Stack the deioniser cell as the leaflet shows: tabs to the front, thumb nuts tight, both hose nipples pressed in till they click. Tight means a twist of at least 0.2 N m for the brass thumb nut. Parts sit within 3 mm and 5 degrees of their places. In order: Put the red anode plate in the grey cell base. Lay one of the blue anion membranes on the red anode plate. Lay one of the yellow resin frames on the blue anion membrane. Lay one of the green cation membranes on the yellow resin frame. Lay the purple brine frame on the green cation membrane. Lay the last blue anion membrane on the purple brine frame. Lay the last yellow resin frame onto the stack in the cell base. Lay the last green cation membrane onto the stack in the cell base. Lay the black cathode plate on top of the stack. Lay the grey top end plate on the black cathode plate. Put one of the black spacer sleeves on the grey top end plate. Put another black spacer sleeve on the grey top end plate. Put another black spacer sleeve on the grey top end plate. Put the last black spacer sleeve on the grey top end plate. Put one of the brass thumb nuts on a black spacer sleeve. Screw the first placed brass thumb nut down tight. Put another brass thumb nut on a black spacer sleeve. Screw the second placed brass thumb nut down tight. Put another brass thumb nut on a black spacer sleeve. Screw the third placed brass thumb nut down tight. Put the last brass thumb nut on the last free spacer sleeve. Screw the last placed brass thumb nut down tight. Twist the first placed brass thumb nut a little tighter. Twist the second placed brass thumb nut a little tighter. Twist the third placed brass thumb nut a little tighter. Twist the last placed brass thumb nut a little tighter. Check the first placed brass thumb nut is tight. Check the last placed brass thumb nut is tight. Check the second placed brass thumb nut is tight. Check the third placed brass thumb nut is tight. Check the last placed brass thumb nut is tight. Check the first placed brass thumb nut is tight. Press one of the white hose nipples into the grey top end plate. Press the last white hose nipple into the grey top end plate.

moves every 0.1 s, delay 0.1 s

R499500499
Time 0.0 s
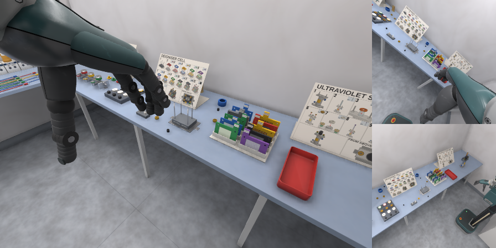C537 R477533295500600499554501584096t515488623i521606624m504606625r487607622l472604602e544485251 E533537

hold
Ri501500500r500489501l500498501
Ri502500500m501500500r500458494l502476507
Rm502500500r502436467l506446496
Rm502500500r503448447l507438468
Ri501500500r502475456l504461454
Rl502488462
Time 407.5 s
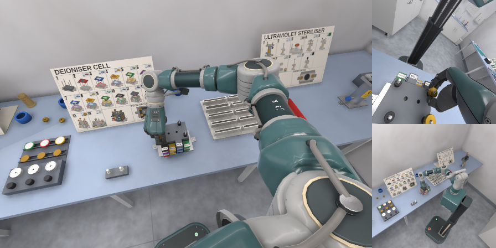C555 R478646336500600500499500400022t515526625i524561626m506565626r491540558l478540553e546574335 E473555

Rt500497500i500510500r500500504l501499502
Rt501500500i499509500r500499504l501499503
Rt500501500i500504500l501499503
Rt500508500i500494500m500494500r499500505l500500505
Ri500494500
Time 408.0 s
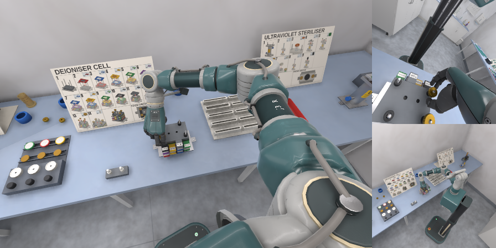C555 R478646336500600500499500400032t515524625i524571626m506569626r491539562l479538557e546573335 E473555

Ri500493500m500494500l500501502
R499499498t500501500i500493500m500494500
Ri500493499m500499499
Ri500493499
Rt501508498i499498499m500497498r500500499
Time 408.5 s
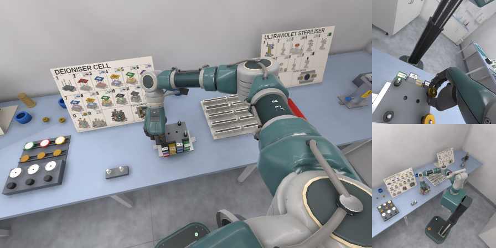C555 R478646336500600500499500400020t515527625i524561626m506563626r490540566l479539559e546573335 E473555

Rt501513497i499496499m500494499r500500497l500500498
Rt501512497
Rt501512497i499495498m500494498r500500497l501500497
Rt501513497i499494498r500500497
Rl501501498
Rr500500497l500500498
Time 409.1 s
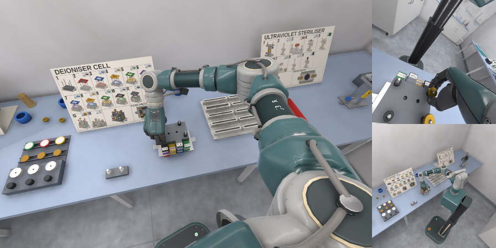C555 R478646336500600500499500400018t515529625i524560626m507561625r490540561l479540555e546573335 E473555

Rt501514496l500500498
Rm499494497r500501497l500500498
Rr500501497l500501498
Rl500501498
Rt501514496i498494498r500501498l500501498
Rm500494498
Rt501515496i498493498r500501499l500501499
Rm500493498r500501499
R499499498
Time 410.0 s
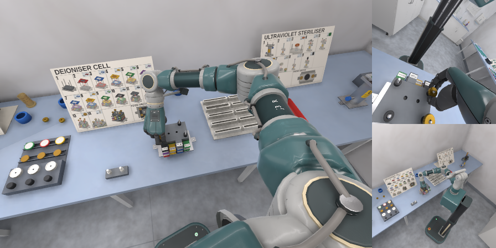C555 R478646336500600500499500400017t515529625i524561626m506561625r490543556l478542551e546573334 E473555

Rt501516495m500493497r500501499
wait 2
R499499498500501500500t502524492i498489496m500490495
R499499498500502500500t503529489i498486495m500487494
R499499498500507500500t503530489
R499499498500512500500t503530488m499487494
R500499498500515500500
R500499498500515501500
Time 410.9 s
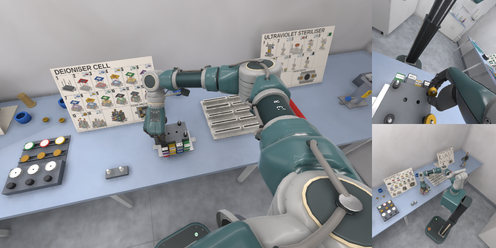C555 R478646336501600500488500401016t513530624i525559625m506560625r490543556l478542551e549574334 E473555

R499499498500515501500
R498499498500515500500
R498499498500515500500t508529489m500485493
R498499498500515500500e512497498
R498499498500516501500t510530489
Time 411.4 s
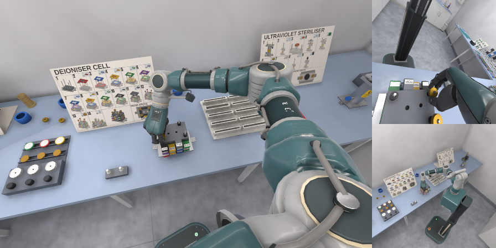C555 R477646336500600499464500407015t510530624i525558625m506561625r490543556l478542551e555574333 E473555

R498499499500515501500
R499499499500512501500t512530488
R499499499501508500500
R499499499501506500500
R498499499500506500500
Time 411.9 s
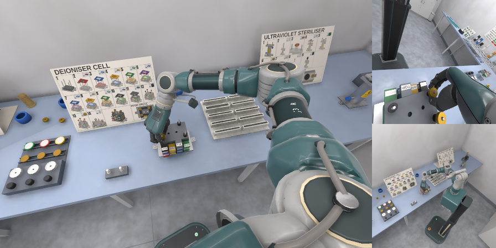C555 R477646336500600500447500416015t510530624i525559625m507561625r490543556l478542551e560574332 E473555

R499499499500506500500t513530489i496487495
R499499499500506500500
R499499499501509500500
R499499499501513500500
R499499499500515500500t513531488i497486494
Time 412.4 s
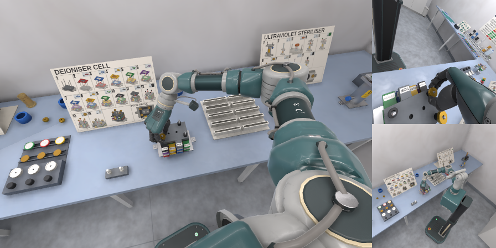C555 R477646336500600500437500422016t512529624i524560626m507561625r490543556l478542551e563574331 E473555

R499499499500515501500
R500499499500512501500
R500499498500508500500
R500499498500506500500
R500499498500506500500e503496500
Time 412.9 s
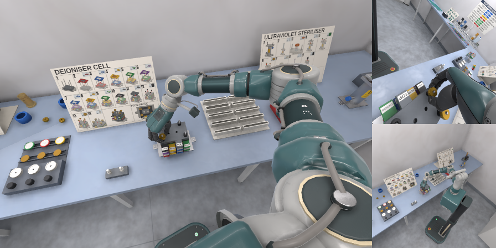C555 R477646336500600499423500436016t512529624i524560625m507560625r490543556l478542551e567573329 E473555

R500499498500506500500t514531488
R500499498500505500500
R500499498501505500500
R500499498501506500500
R500499498500506500500t515531487
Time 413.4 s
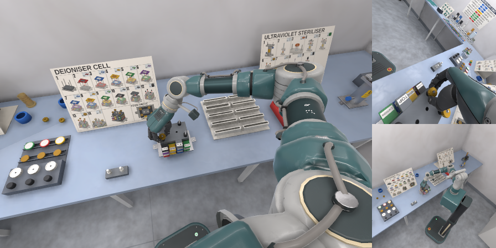C555 R477646336500600500418500443016t512529625i524560625m507560625r490543556l478542551e569572329 E473555

R500499498500506500500
R500499498500505500500
R500499498500505500500
R500499498500506500500
R500499498500506500500
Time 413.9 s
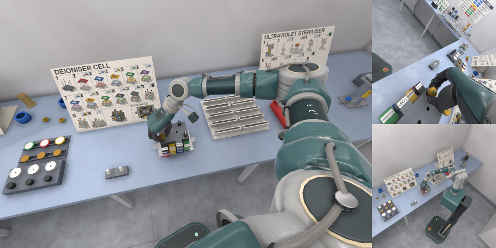C555 R477646336500600500414500450016t513530624i524560626m507560625r490543556l478542551e571572328 E473555

R500499498500506500500
R500499498500506500500
R500499497500506500500
R500499497500505500500
hold
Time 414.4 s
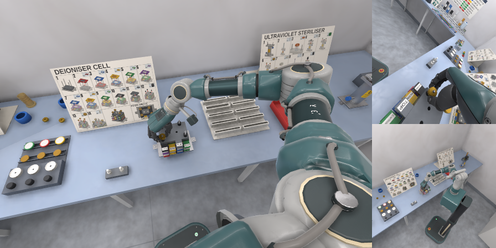C555 R477646336500600500409499458016t513530624i524560626m507560625r490543556l478542551e572571327 E473555

Rt515531487i497484494m498485492
hold
hold
R500499498500500500500m500487494
hold
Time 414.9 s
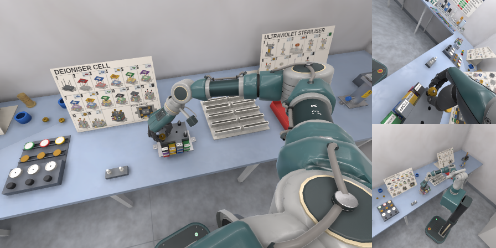C555 R477646336500600500409499459015t514530624i524561626m505559624r490543556l478542551e572571327 E473555

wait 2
Rt509519494i498490496m500492496
R500499497500500499500t502503499i500498499m500498499
Rt500499500i500501500m500501500
R499499497500496500500t501498500i500501500m500501500
R500500497500477500500t501499500i499502500m500502500
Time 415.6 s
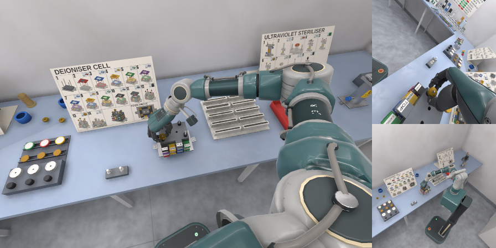C555 R477646336500600500410500457020t513527625i525562626m505561625r490543556l478542551e572571328 E473555

R500500498500457499500t501498500i500503500m500502500
R499500499500444499500t501495500i500507500m500507500r500499502l500499502e456507514
R499499499500443499500t501496500i500507500m501509500r500499504l500499503
R499499499500451500500m501506500r500497505l501498506
R500499498500461499500i499502500r500499506
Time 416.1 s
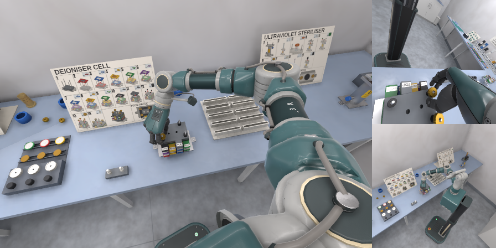C555 R477646336500600499471499404033t515523625i524570626m506571625r490541559l478540554e553575333 E473555

R501499499501473499500t500501500l500500503e475497505
R500499499501483499500m500499500r500501503l500500502
R500500499500492500500r500500502l500500502
Rr500500502
hold
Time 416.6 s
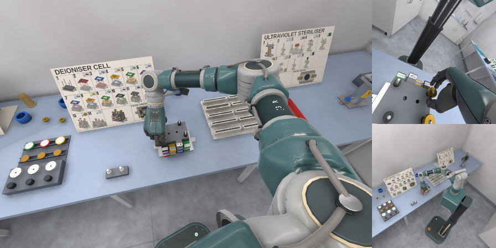C555 R478646336500600499499499400032t515524625i523570626m506570625r490540565l478540559e546574334 E473555

Rr500500501
hold
Rt500506500i500494500m500495500
hold
Rt500506500i500494500m500495500
Rt500500499i500494500m500495500
Ri500494499m500495500
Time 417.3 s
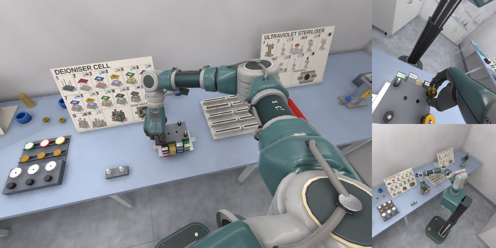C555 R478646336500600500498500400022t515528625i523564626m506565625r490540566l478540559e546574334 E473555

Ri500493499m500495500
Rt500502500i500498500m500500499
Rt501509499i500497499m500499499r500500499
Rt501514497i499495498m500497498r500500497l501500498
Rt501516496i499493498m500494498
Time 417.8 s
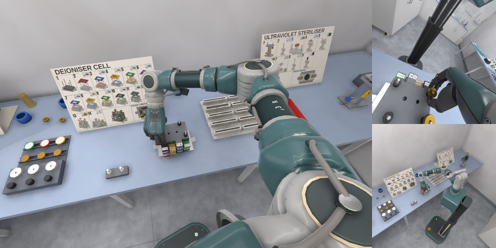C555 R478646336500600499498499400019t515528624i524561626m506562625r490540565l478540559e546574334 E473555

Rt501514496i498493498r500500497l501501497
Rt501514496i498492497m500493497r500500497
Rl500500498
Rr500500497l500500498
hold
Ri499492498m500494498r500500497l500501498
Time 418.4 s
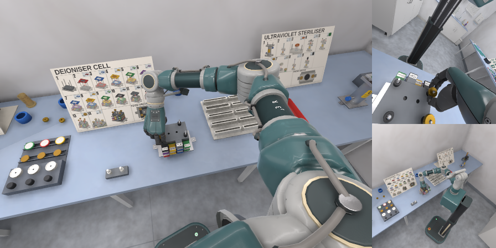C555 R478646336500600500498499400017t515529624i524560625m506561625r491540560l479540555e546574334 E473555

hold
Rt502518495i499491497m499492497r499501498l500501498
Rt502519494i498490497l500501498
R500499498501502499500t502520494m499491497
R500499498501507499500r500501499
R499499498501512500500i498490496
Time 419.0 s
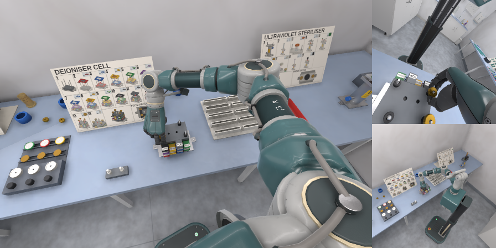C555 R478646336501600500495500400017t515529624i524560626m505560625r490541557l478542551e547574334 E473555

R499499498500514500500
R499499498500515500500t504522493i498489496m500492496r500501499
R499499499500515500500t505525491i498489496m500490495
R499499499500515501500t507527490i497487496m500489495
R499499498500515501500t508528489i497487495m500488494
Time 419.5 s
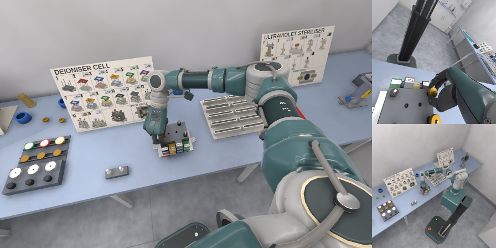C555 R477646336501600500470500405015t511530624i525559625m506561625r490542556l478542551e553575333 E473555

R499499498501516500500e513497498
R498499499501516500500t510528489
R498499499500515500500
R499499499500511501500t513528490m499487494
R499499499500508501500
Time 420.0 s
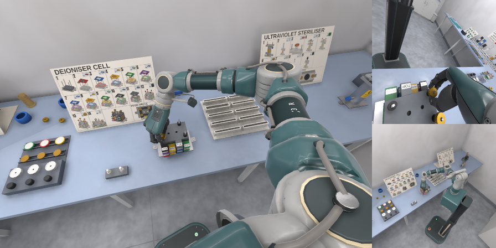C555 R477646336501600500449500414015t509530623i525559625m506560625r490543556l478542551e558574332 E473555

R500499499501506500500t515528489i496487494
R499499498501506500500
R499499498500505500500
R500499499500505500500t516529489i497486495
R500499499500506500500
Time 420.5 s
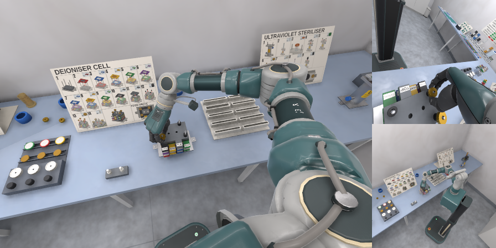C555 R477646336500600500441500419015t509530624i523559625m506560625r490543556l478542551e561574331 E473555

R500499498501506500500
R500499498500506500500t517529488
R500499498500505500500
R500499498500506500500
R500499498501506500500
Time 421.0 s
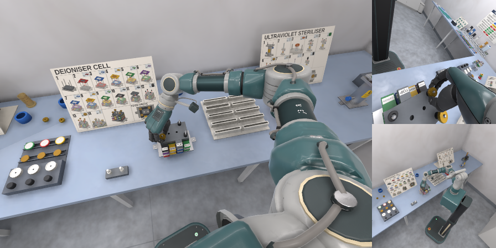C555 R477646336500600500434500425015t511530624i524559625m506560625r490543556l478542551e563574330 E473555

R500499498501506500500t517529488i497485494
R500499498500505500500
R500499498500506500500
R500499498500506500500
R500499498500506500500
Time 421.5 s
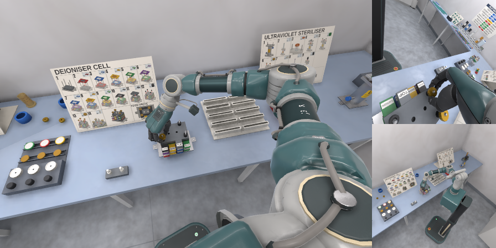C555 R477646336500600500428500431015t511530624i523560626m506560625r490543556l478542551e565574330 E473555

R500499498500506500500
R500499498500510500500e507494499
R500499498501513500500
R500499498501515500500
R500499498500516500500
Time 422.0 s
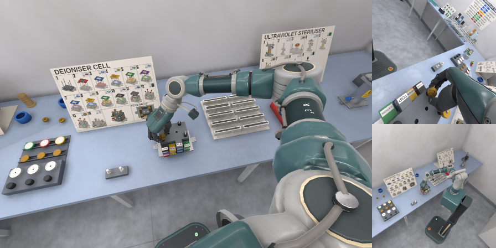C555 R477646336500600500418501443015t511530624i523560626m506560625r490543556l478542551e569572329 E473555

R500499498500516500500
R500499498500515500500
R500499498500499500500
hold
Rt517529488i497483493
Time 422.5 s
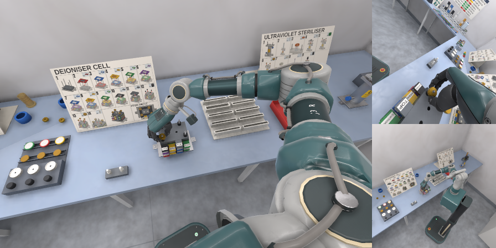C555 R477646336500600500413500451015t513530624i523560626m506559625r490543556l478542551e570572328 E473555

R500499498
hold
Rt513525490i498486494m499490495
R500499498500498500500t506511497i499494498m500496498
R500499498500494500500t500499500i500501500m500501500
R500499498500491500500
R499499498500490500500t501498500i499502500m500502500
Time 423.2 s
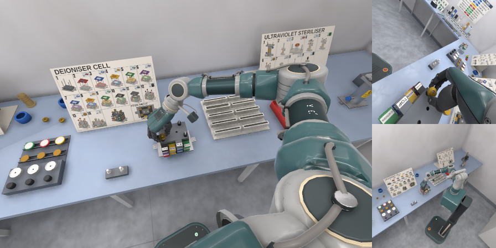C555 R477646336500600500416500446018t512528624i524562626m506561625r490543556l478542551e569572329 E473555

R500499498500490499500t501498500i499502500m500502500
R500499498500491499500t501496500i500505500m500505500r500500501
R499498499501493500500t502493500i500509500m500509500r500497503l500500503
R499497499t502496500r500498506l501498505
R500490499r500499504l501497504
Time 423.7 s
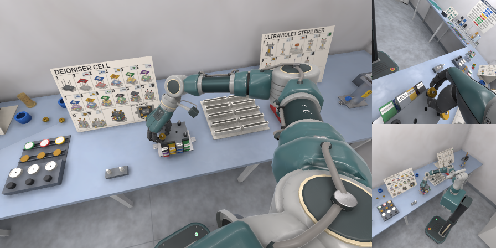C555 R477646336500600500424500435032t514522624i523569626m506568625r490541558l478542553e566573330 E473555

R500482499r500500503l501498504
R500475499r500500502l500500503e503487502
R499472498l500500503
R499479498r500500502
R499490498r500500502
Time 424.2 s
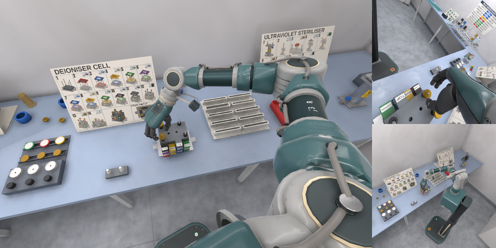C555 R477637336500600500424500434035t515521624i523572626m506571625r490540563l479540558e568569330 E473555

Rr500500502l500500501
Rr500500502
R500500499
hold
hold
hold
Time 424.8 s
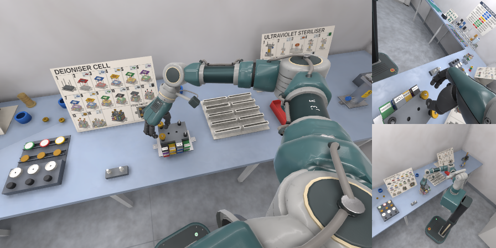C555 R477634336500600500424500434035t515521624i523572626m506571625r490540566l478539560e568568330 E473555

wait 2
B501503500
B504508500
B507516500
B511524500
B514533500
B517539499
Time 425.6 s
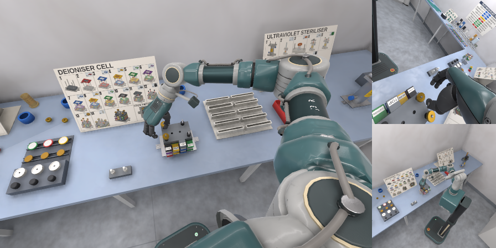C555 R476634336500600500424500435035t515521624i523572626m506571625r490540566l478539560e565568330 E473555

B520545499
B522551499
B525556500
B526561500
B528564500
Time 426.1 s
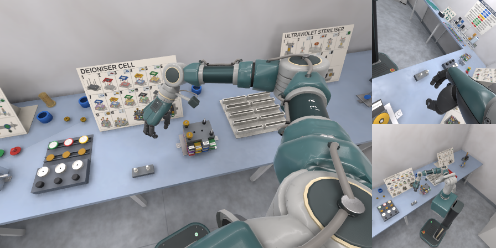C555 R476634336500600500424500434035t515521624i523572626m506571625r490540566l478539560e564568330 E473555

B529568499
B531569499
B532571499
B532571499
B531571499
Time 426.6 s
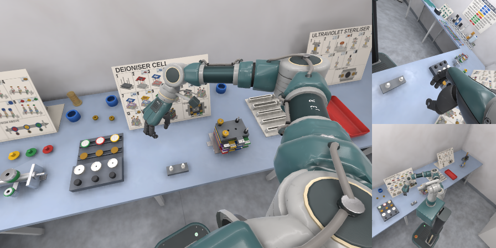C555 R477634336500600500424500434035t515521624i523572626m506571625r490540566l478539560e564568330 E473555

B530570499
B529568499
B528564499
B527560499
B525556500
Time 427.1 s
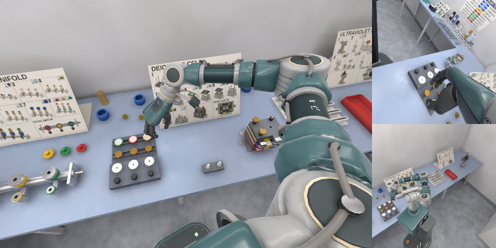C555 R477634336500600500424500434035t515521624i523572626m506571625r490540566l478539560e566568330 E473555

B523551500
B520545500
B517539499
B514532499
B511525499
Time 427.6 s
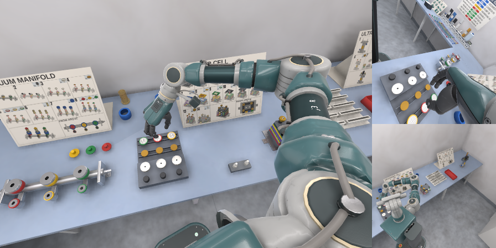C555 R478634336500600500424500435035t515521624i523572626m506571625r490540566l478539560e568568330 E473555

B507517500
B504510500
hold
hold
hold
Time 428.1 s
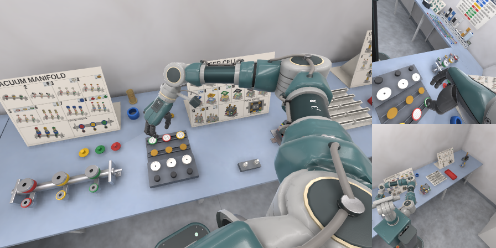C555 R478634336500600500424500435035t515521624i523572626m506571625r490540566l478539560e569568330 E473555

hold
hold
R499502506500506500500t500497500i501503499m500504500
R501504514500514500500
R503506522500521500500
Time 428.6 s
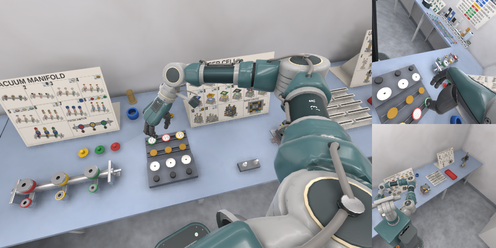C555 R477635338500600500421500438038t515520624i523573625m506573625r490540566l478539560e569568330 E473555

R503507526500525500500i500501500
R503509530501528500500
R502509531501530501500e507498497
R502509531501530501500e505498498
R503508532500530501500e503498499
